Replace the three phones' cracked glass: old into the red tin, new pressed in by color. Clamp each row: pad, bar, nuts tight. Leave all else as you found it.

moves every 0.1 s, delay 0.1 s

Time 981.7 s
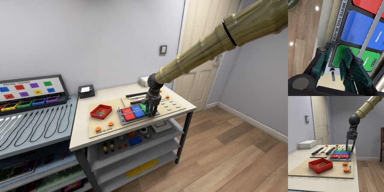C530 R510610390492598517461481590030e582481312

R502499496497500499500e506504503
R501496497494500498500
R500497500495500498500
hold
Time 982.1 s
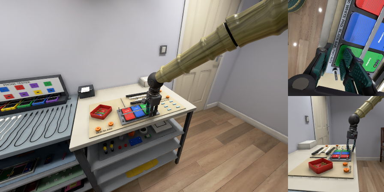C530 R511609389494599512460486591030e584482313

R499499499
hold
hold
hold
R501499498495500498500
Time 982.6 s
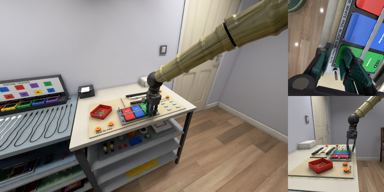C530 R511609389495599512460487591030e584483313

R502498496491500496500
R501500497492500496500
R499501499495500497500
hold
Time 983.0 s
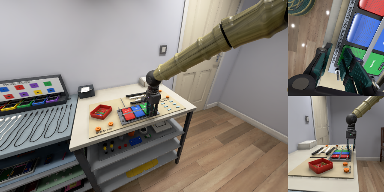C530 R511609388499600503460497592030e583484316

R500501500
hold
R500501500
hold
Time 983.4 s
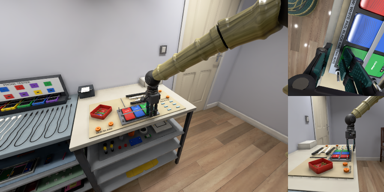C530 R511609388500600501460499592029e582485317

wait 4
R500501500
hold
R500502500
R500503500
hold
R500504500
R500506500
R500507500
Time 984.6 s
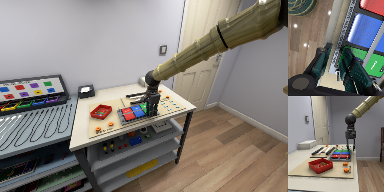C530 R511609388500600501460499592029e582485317

R500507499
hold
hold
R500503499e503504503
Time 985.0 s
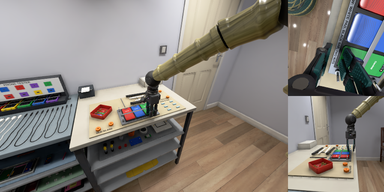C530 R511610388499600502460498592029e582485317

R500498499
R500492499
R500485502
R499479512
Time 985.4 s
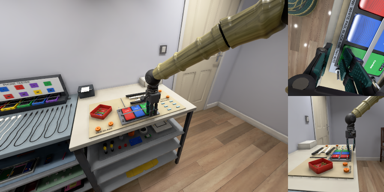C530 R511607388500600501460499592030e583485316

R499478526499499500491e502505507
R498486542499499501500e499515519
R498496554500499501500e493522528
R498501559e488526532
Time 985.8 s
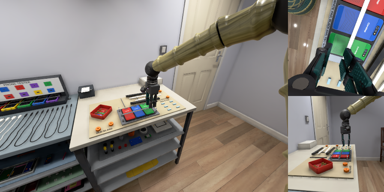C530 R511599402499600500459500591030e583487319

R498501560500498501500e485528532
R498500559e483529531
R498501558e482530531
R498501555501499500500e481530529
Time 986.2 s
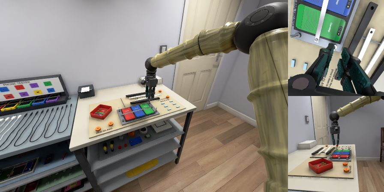C530 R511599427498600499457500590021e577500333

R498503549501498501500e481529525
R498508537e485526520
R498513525e489520515
R499513513e494512509
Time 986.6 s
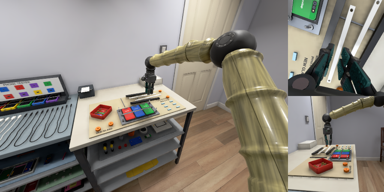C530 R510602446497600498456500590021e569513345

R500510504
R500505500
hold
hold
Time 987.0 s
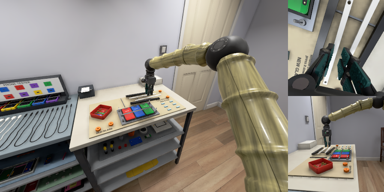C530 R510606448497600499456499590021e568516347

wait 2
R504502501
R510506503500499499500
R514511505
R515515505
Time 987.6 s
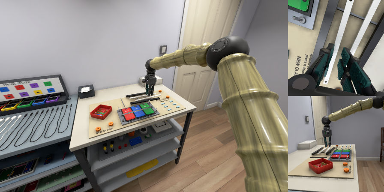C530 R512607449498600499455500589021e568517348

R510514503
R504510501
R500504500
hold
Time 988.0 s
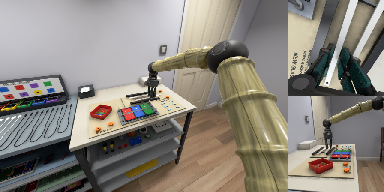C530 R517613450498600499455500589021e570519349

hold
R500499500500500500490
hold
hold
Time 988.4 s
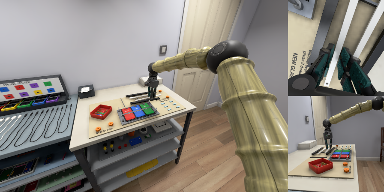C530 R517613451498600499455500589016e570519349

hold
hold
R500500499500500500496
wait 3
R499494500
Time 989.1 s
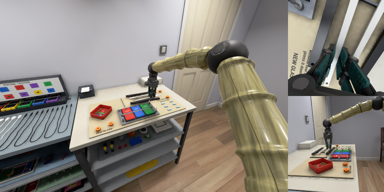C530 R517613450498600499455500589014e570519349

R498487499e501497498
R494478492e502489493
R489474483e500480488
R479478470500501499500e498474483
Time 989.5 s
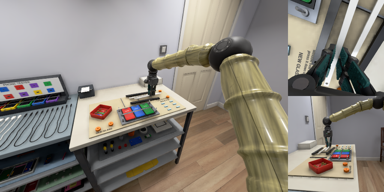C530 R515606448498600499455500589014e571517347

R470487459500502499500e496472481
R468494454500502500500e494472480
R469496455500502500500e493474481
R471497459500502500500e493478483
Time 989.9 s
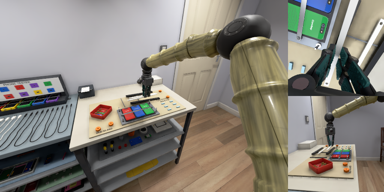C530 R503601431499600501457499590014e569504339

R474498463500502500500e492482486
R478499470
R484500477500501500500
R490502486
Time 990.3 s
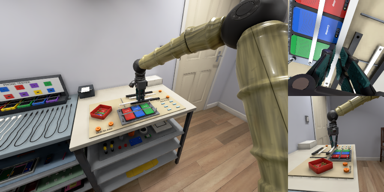C530 R492600416499600501459498591014e565496333

R495503492
hold
R499501500
R499500500
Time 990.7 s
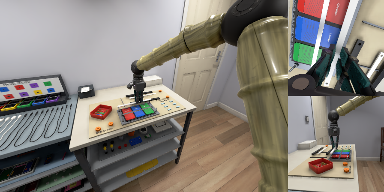C530 R490601413499600501460499592014e564494331

hold
hold
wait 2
R499500500500500499500
R498502500
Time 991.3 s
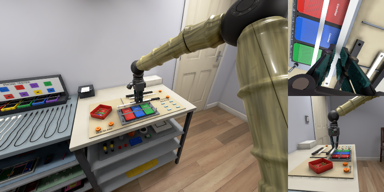C530 R490601413499600501460499591014e563494331

R499504500500500499500
R500505500
R500505500
R500504499
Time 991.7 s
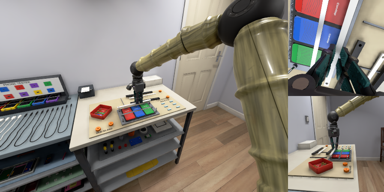C530 R490603413501600501460499592014e562494331

R500504499
R500504500
R500505500e502504504
R500505500
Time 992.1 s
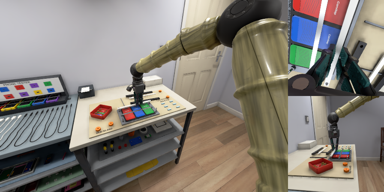C530 R490605413501600501460499591014e561495332

R500505500
R499504499
R499500500
hold
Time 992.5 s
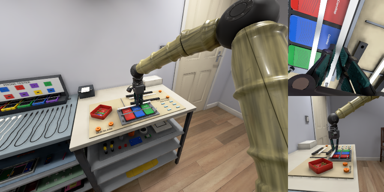C530 R490607413501600501460499591014e562496333

R500498500
hold
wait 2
R499500499
R499500498
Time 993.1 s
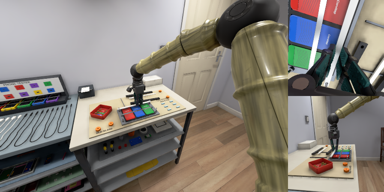C530 R490606413501600501460499591014e562496333

hold
R500500499
hold
R499501499
hold
R500501499
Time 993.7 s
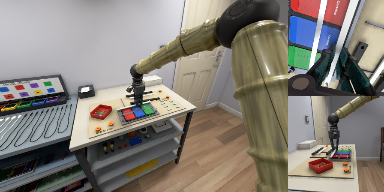C530 R489607413501600501460499592014e562496333

R500502500
hold
hold
hold
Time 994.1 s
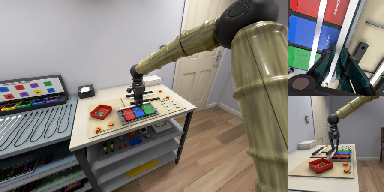C530 R489607413501600501460499592014e562496333

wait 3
R501500499
hold
hold
R500501499
R500503499
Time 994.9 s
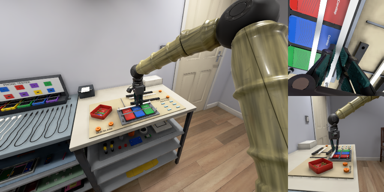C530 R490607413501600502460499592014e562496333

R500504499
R500504499499500500510
R500502500499500500508
R501501500
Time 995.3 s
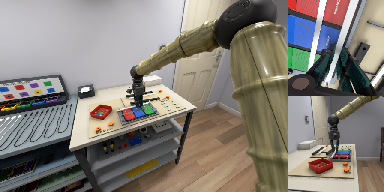C530 R490609413500600501460499592022e561496333

hold
hold
hold
R500495501
R502490505500500500504
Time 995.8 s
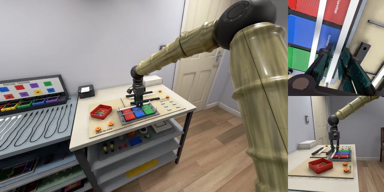C530 R490609413501600501460500592022e562497334

R509488516500501501500
R517491527e512511509
R522495534499501501500e513517513
R521498535499501502500e510518514
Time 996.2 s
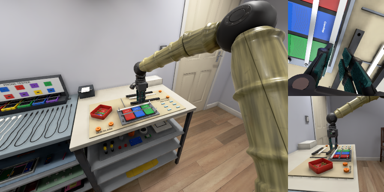C530 R495605421500600500461500592026e564499335

R517500530e508516512
R514501523
R509503515500500501500
R504503508
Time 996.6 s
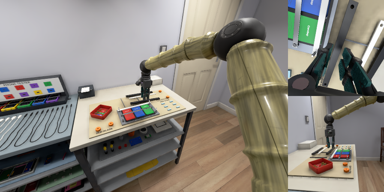C530 R502605433497600499461500592026e568506340

hold
hold
hold
hold
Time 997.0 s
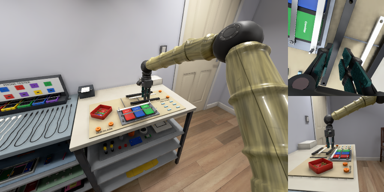C530 R503606434497600499461500592026e568507342

R500500500
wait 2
R505501501500500500508
R511503503500501499500
R521505506
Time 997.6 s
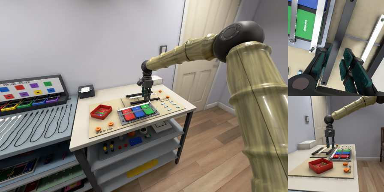C530 R505606435497600499462500592034e569507341

R527507508
R526510508500501500500e515507502
R519511506e511508503
R510510503e506506502
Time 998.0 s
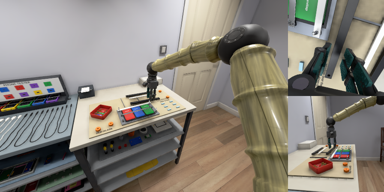C530 R515610438498600499463500593034e573509342

R503507501e501503502
R500504500e499501501
Re499500501
hold
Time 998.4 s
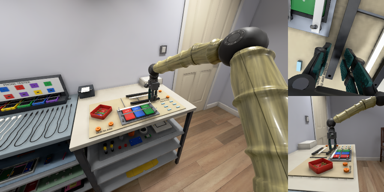C530 R517612438498600499463500593034e575511343

R500500500500500499482
hold
hold
hold
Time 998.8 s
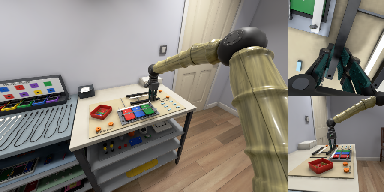C530 R517613439499600499463500593020e574511343

hold
R500499500501500500494
hold
hold
hold
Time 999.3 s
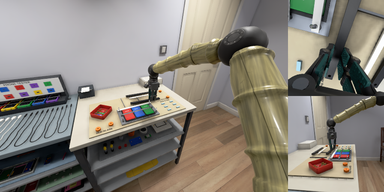C530 R517613439499600500463500593020e574511343

R499494499
R499487499
R497475497e503492494
R493468492
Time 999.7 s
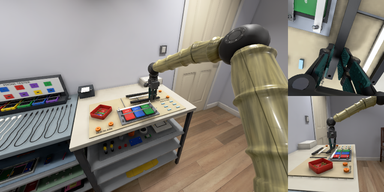C530 R517609438499600500463500593020e574509342

R482475479500499500500
R470487466
R468495463501498499500
R472497467e492484487
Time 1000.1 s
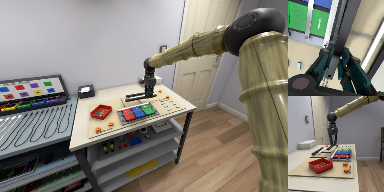C530 R507600428499600501462499592020e573501336

R478499473500499500500e495490491
R483501480500499500500
R489502487
R494503493
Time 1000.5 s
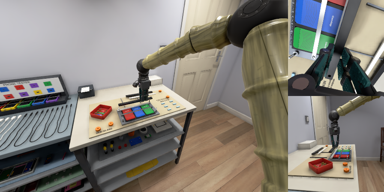C530 R498600417500600502460498592020e568495331

R498503497
hold
hold
hold
hold
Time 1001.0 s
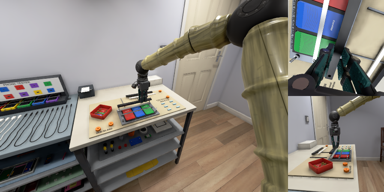C530 R497601416500600502460498592020e568495331

hold
R498500500500500499500
R497500500
R497502499499500499500
R500504499
R501505500
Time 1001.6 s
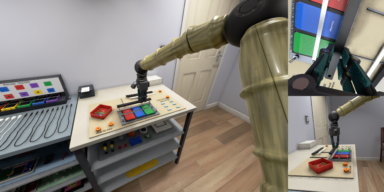C530 R497602416502600502460499592020e566495331

R500504500
R499504500
R499504500
R500504500
